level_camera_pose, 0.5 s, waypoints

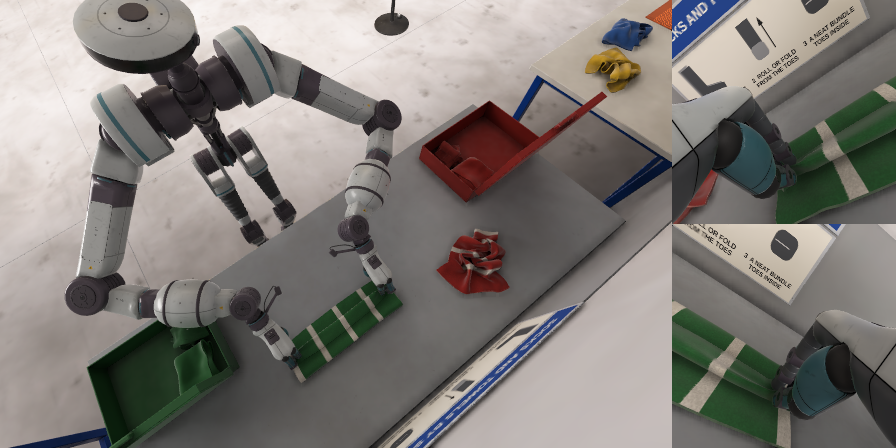R -217 1129 55, 22 93 -30, 54 -37 -76, 0, tips 20 45 154, 30 62 155, 7 63 154. L 85 1128 270, 23 93 -29, -55 37 75, 0, tips 21 -42 154, 30 -62 155, 7 -62 155. Base. Camera 1988, -6 90 42, 100 7 0
R446782264522593470554463424000t500500500i500500500m500500500 L521782318523593471445537575000t500500500i500500500m500500500 B500500500

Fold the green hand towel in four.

R446781263518595475556469423000t502496499i500514501m499513500 L522780317519595475444532577000t501502498i500485501m498479501
